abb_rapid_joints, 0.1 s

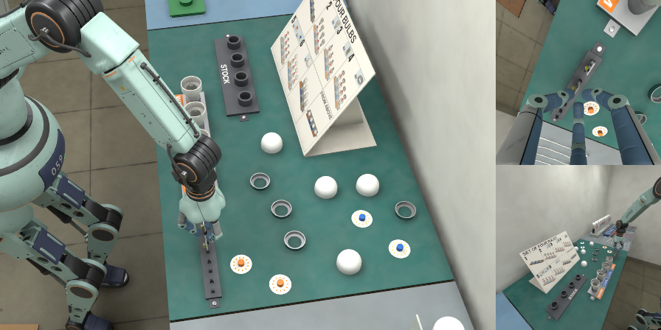R joints 19 38 96 4 39 -39, 479 -177 77, -1 0 -100, 96 30 -1, 14, tips 0 -15 147, 13 8 146, -13 8 146. Torso joints 274. Base. Camera 710 -908 1265, -11 61 -78, 99 15 -2
MoveAbsJ [19.4,37.8,96.2,3.9,39.2,-39.5], vmax, fine, tool0;
g_MoveTo 14.5;
Set_thumb [0.0,-15.4,146.8];
Set_index [12.6,7.9,146.2];
Set_middle [-13.2,8.1,146.4];
Set_torso [274.2];
Set_base [0.0,0.0,0.0];

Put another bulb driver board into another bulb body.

MoveAbsJ [20.1,39.3,95.4,3.9,38.1,-40.2], vmax, fine, tool0;
g_MoveTo 14.8;
Set_index [12.2,7.4,145.9];
Set_middle [-13.0,7.7,146.4];
